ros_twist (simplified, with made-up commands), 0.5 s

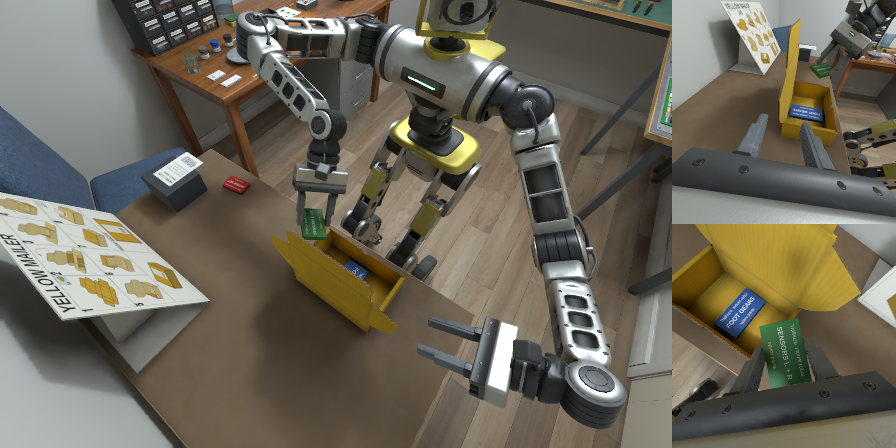R 475 7 130, 50 26 -83, 76 -59 27, 54. L 520 343 169, 26 -89 -38, -96 -22 -14, 45. Base. Camera 724 314 691, -41 -39 -83, -70 72 1

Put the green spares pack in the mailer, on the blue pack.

right_twist: {linear: {x: 0.028, y: 0.222, z: -0.071}, angular: {x: 0.38, y: 0.37, z: -1.42}}
right_gripper: {position: 0.052}
left_twist: {linear: {x: 0.000, y: 0.000, z: 0.000}, angular: {x: 0.00, y: 0.00, z: 0.00}}
left_gripper: {position: 0.045}
cmd_vel: {linear: {x: 0.000, y: 0.000}, angular: {z: 0.000}}
